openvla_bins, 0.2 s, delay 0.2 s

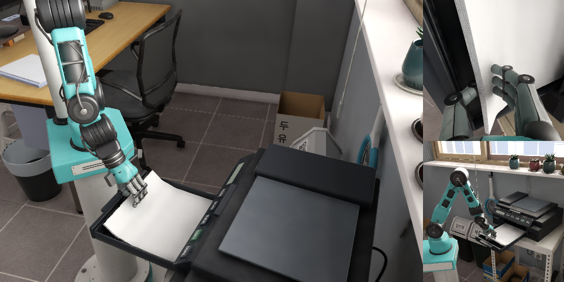R -211 165 1028, 37 85 37, 82 -12 -56, 6, tips 0 -18 122, 19 3 121, 0 3 121, -19 3 122. Camera 795, 0 -81 -59

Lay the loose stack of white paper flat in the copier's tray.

128 127 127 128 128 128 23 128 126 128 128 129 128 128 129 128 128 129 128
